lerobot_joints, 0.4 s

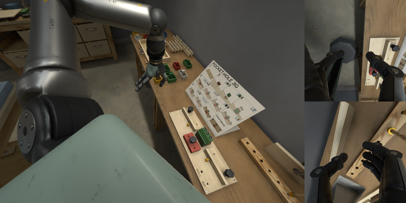R joints 90 53 -105 81 -67 -3 -64, 611 -402 145, 16 -2 -99, -99 -4 -16, 30, tips 0 -25 145, 23 23 147, 0 23 147, -23 23 147. L joints 132 58 -134 117 -74 15 -73, 464 343 276, 1 0 -100, 80 -60 1, 44, tips 0 32 145, 23 -100 132, 0 -30 146, -23 -103 129. Torso joints 854. Base. Head 42 53. Camera 111 49 732, 45 40 -80, 67 -75 0
{"right_j1.pos": 90.5, "right_j2.pos": 53.5, "right_j3.pos": -105.0, "right_j4.pos": 81.1, "right_j5.pos": -67.5, "right_j6.pos": -2.9, "right_j7.pos": -64.1, "right_grip.pos": 24, "right_thumb_x.pos": 0.0, "right_thumb_y.pos": -24.9, "right_thumb_z.pos": 145.0, "right_index_x.pos": 23.0, "right_index_y.pos": 23.2, "right_index_z.pos": 146.7, "right_middle_x.pos": 0.0, "right_middle_y.pos": 23.1, "right_middle_z.pos": 146.7, "right_ring_x.pos": -23.0, "right_ring_y.pos": 23.2, "right_ring_z.pos": 146.7, "left_j1.pos": 132.4, "left_j2.pos": 57.5, "left_j3.pos": -134.4, "left_j4.pos": 117.2, "left_j5.pos": -73.5, "left_j6.pos": 15.0, "left_j7.pos": -73.1, "left_grip.pos": 35, "left_thumb_x.pos": 0.0, "left_thumb_y.pos": 32.0, "left_thumb_z.pos": 144.7, "left_index_x.pos": 23.0, "left_index_y.pos": -99.6, "left_index_z.pos": 131.9, "left_middle_x.pos": 0.0, "left_middle_y.pos": -30.2, "left_middle_z.pos": 146.3, "left_ring_x.pos": -23.0, "left_ring_y.pos": -103.0, "left_ring_z.pos": 128.7, "t1.pos": 853.7, "forward.pos": 0.0, "left.pos": 0.0, "turn_left.pos": 0.0, "pan.pos": 41.7, "tilt.pos": 52.6}

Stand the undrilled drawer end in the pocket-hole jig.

{"right_j1.pos": 87.6, "right_j2.pos": 46.2, "right_j3.pos": -104.6, "right_j4.pos": 61.1, "right_j5.pos": -68.9, "right_j6.pos": 2.6, "right_j7.pos": -59.2, "right_grip.pos": 24, "right_thumb_x.pos": 0.0, "right_thumb_y.pos": -25.1, "right_thumb_z.pos": 144.9, "right_index_x.pos": 23.0, "right_index_y.pos": 23.3, "right_index_z.pos": 146.6, "right_middle_x.pos": 0.0, "right_middle_y.pos": 23.2, "right_middle_z.pos": 146.7, "right_ring_x.pos": -23.0, "right_ring_y.pos": 23.3, "right_ring_z.pos": 146.6, "left_j1.pos": 132.4, "left_j2.pos": 57.5, "left_j3.pos": -134.4, "left_j4.pos": 117.2, "left_j5.pos": -73.5, "left_j6.pos": 15.0, "left_j7.pos": -73.1, "left_grip.pos": 36, "left_thumb_x.pos": 0.0, "left_thumb_y.pos": 32.1, "left_thumb_z.pos": 144.7, "left_index_x.pos": 23.0, "left_index_y.pos": -103.2, "left_index_z.pos": 128.4, "left_middle_x.pos": 0.0, "left_middle_y.pos": -30.3, "left_middle_z.pos": 146.4, "left_ring_x.pos": -23.0, "left_ring_y.pos": -103.4, "left_ring_z.pos": 128.1, "t1.pos": 853.7, "forward.pos": 0.0, "left.pos": 0.0, "turn_left.pos": 0.0, "pan.pos": 41.6, "tilt.pos": 52.6}
